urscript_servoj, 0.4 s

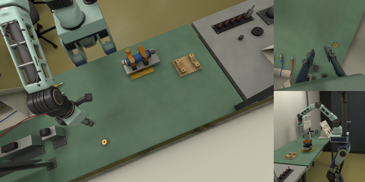R joints 9 41 3 79 -2 61 57, 607 -70 140, -1 0 -100, 89 46 -1, 42. Torso joints 388. Base. Camera 829 154 789, -37 4 -93, 36 93 -11
servoj([0.1505, 0.7139, 0.0506, 1.3721, -0.0418, 1.0622, 1.0022])
rq_move(177)
set_torso([0.388])
set_base([0.000, 0.000, 0.0000])

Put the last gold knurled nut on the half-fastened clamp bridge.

servoj([0.2192, 0.9134, 0.2298, 1.0784, -0.2018, 1.1730, 0.3648])
